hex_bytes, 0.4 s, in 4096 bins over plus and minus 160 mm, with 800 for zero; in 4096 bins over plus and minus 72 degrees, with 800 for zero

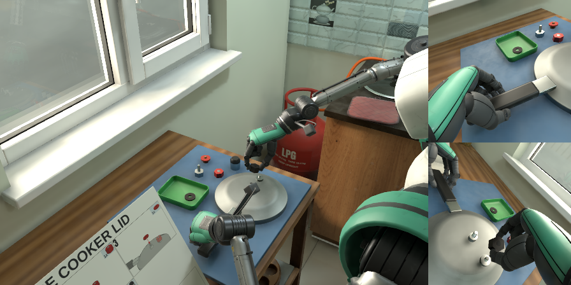R 100 722 938, -22 96 -15, -96 -24 -11, 11, tips 15 29 124, 16 65 125, 6 45 63, -10 42 56, -22 42 51. L -15 774 725, 19 91 36, 84 4 -54, 26, tips 15 -25 124, 21 -66 126, 4 -66 125, -12 -66 122, -27 -65 109. Base. Camera 819, -1 56 83, 100 3 0

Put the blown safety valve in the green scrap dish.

7FF85D8157ED818945FFF800800800800800800800800800800800800800800800800800800800800800E278008008008008008008008008008008008007F680C806800800800
